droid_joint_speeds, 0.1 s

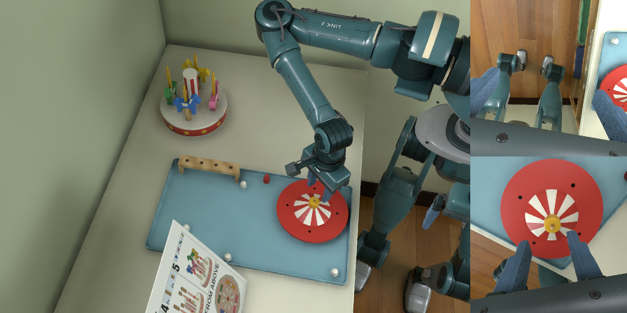R joints 91 91 -108 139 -103 79 81, 270 -329 916, 0 0 -100, -52 -85 0, 43. L joints 100 8 -86 102 -79 93 -85, 349 -47 1060, 0 0 -100, 0 -100 0, 110. Torso joints 419. Base. Camera 877 -272 1870, -53 -24 -82, -40 91 -1

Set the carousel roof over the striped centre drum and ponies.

[-0.25, -0.07, -0.17, -0.11, -0.29, -0.29, 0.12, 0.61, 0.00, 0.00, 0.00, 0.00, 0.00, 0.00, 0.00, 0.00, 0.000, 0.000, 0.000, 0.00]
